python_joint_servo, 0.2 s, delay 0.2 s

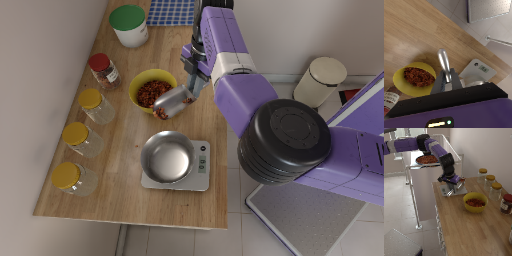R joints 49 97 96 76 -85 -94 56, 447 -616 142, 27 -1 -96, 0 100 -1, 17. Torso joints 462. Camera 691 -299 710, -25 -36 -90, -75 66 -5
arm.servo_j([0.850, 1.691, 1.677, 1.322, -1.475, -1.642, 0.980])
arm.gripper.move(0.017)
torso.move(0.462)

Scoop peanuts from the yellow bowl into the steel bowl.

arm.servo_j([0.756, 1.685, 1.655, 1.382, -1.502, -1.698, 0.792])
arm.gripper.move(0.000)
